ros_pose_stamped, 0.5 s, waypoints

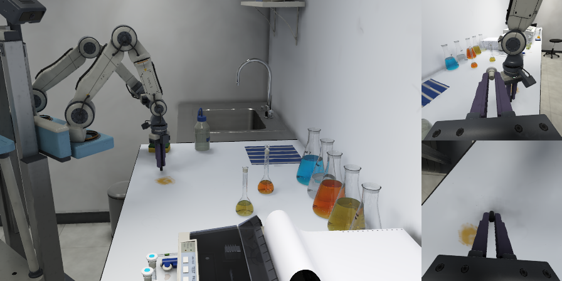R 521 -360 38, 0 0 -100, 100 -3 0, 11. L 621 -267 241, -27 -95 -17, -96 28 0, 11. Camera -546 -1589 684, 71 63 -32, 66 -75 -1
right_pose: {position: {x: 0.5206, y: -0.3597, z: 0.0378}, orientation: {x: 0.719, y: 0.695, z: -0.001, w: 0.002}}
right_gripper: {position: 0.0110}
left_pose: {position: {x: 0.6209, y: -0.2670, z: 0.2414}, orientation: {x: 0.461, y: -0.612, z: 0.387, w: 0.513}}
left_gripper: {position: 0.0115}

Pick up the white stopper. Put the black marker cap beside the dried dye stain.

right_pose: {position: {x: 0.5206, y: -0.3596, z: 0.0296}, orientation: {x: 0.719, y: 0.695, z: -0.001, w: 0.002}}
right_gripper: {position: 0.0000}
left_pose: {position: {x: 0.6207, y: -0.2671, z: 0.2412}, orientation: {x: 0.461, y: -0.613, z: 0.386, w: 0.512}}
left_gripper: {position: 0.0000}
